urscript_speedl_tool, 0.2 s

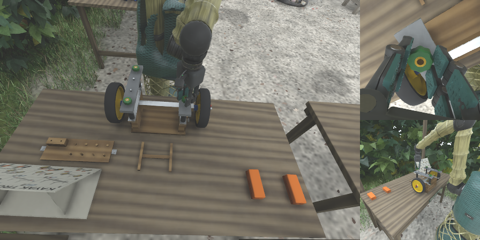R 61 477 441, 0 100 0, -67 0 74, 30. Base. Camera 768, 6 82 57, 100 -8 0

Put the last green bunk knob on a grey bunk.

speedl(in_tool([-0.004, -0.001, 0.030, 0.00, 0.04, -0.16]), a=5)
rq_move(214)
set_base([0.000, 0.000, 0.00])
